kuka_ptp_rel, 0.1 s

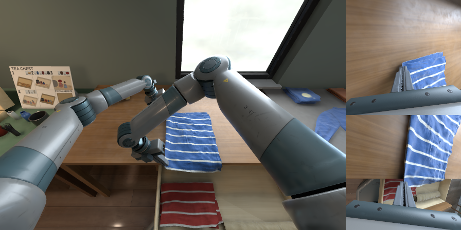R joints 95 -12 -120 102 98 -85 110, 408 38 831, 1 -46 -89, 0 -89 46, 2. L joints 73 19 -82 60 96 -66 -145, 758 40 831, 3 -46 -89, 0 -89 46, 3. Torso joints 703. Base. Head 0 45. Camera 138 3 1430, 70 0 -71, 0 -100 0

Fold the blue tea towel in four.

R: PTP_REL {A1 -0.28, A2 0.06, A3 0.18, A4 -0.11, A5 -0.22, A6 -0.29, A7 0.00}
R: GRIP(0.0)
L: PTP_REL {A1 -0.05, A2 0.00, A3 0.02, A4 -0.09, A5 0.01, A6 0.02, A7 -0.11}
L: GRIP(0.0)
